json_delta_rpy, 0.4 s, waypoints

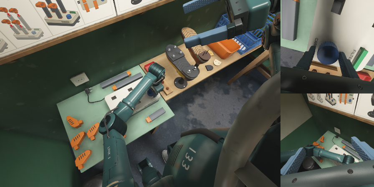R 359 -76 594, 47 72 -51, 83 -56 -4, 110. L 444 -78 90, 1 0 -100, 99 15 1, 56. Base. Camera 169 149 797, 37 -21 -90, -45 -89 2

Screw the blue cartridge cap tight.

{"left": {"position": {"x": -0.1, "y": -0.1, "z": 0.0}, "rotation": {"roll": 0.0, "pitch": 0.0, "yaw": -0.3}, "grip": 0.29}, "base": {"forward": -0.1, "left": -0.2, "turn_left": 0.0}}
